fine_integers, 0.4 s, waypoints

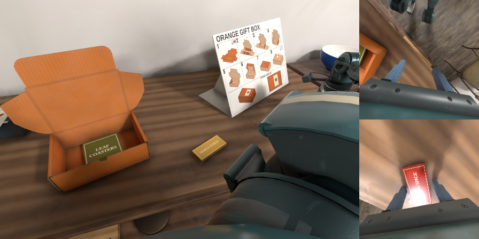R 79 -761 18, 0 0 -100, 33 -94 0, 67. L 427 146 137, -6 -2 -100, -9 100 -2, 70. Base. Head -45 42. Camera 88 -59 448, 53 -52 -67, -71 -71 0
7894,-76146,1824,30939,5325,-28,6665,42734,14616,13739,1332,-30805,331,6996,0,0,0,-7850,7344

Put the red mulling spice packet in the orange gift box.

7888,-76152,1783,30939,5328,-30,6065,42731,14609,13732,1330,-30803,329,6996,0,-6,3,-7847,7344
